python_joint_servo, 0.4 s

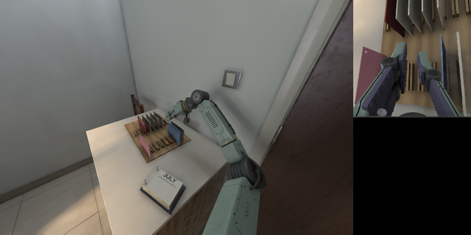R joints 32 79 -55 82 95 -80 7, 853 186 185, 22 71 -67, 69 -60 -41, 14. Torso joints 618. Base. Camera 244 18 553, 85 17 -50, 20 -98 0
arm.servo_j([0.563, 1.383, -0.962, 1.432, 1.661, -1.394, 0.117])
arm.gripper.move(0.014)
torso.move(0.618)
base.move(0.000, 0.000, 0.000)

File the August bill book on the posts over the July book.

arm.servo_j([0.452, 1.425, -1.042, 1.366, 1.397, -1.217, 0.031])
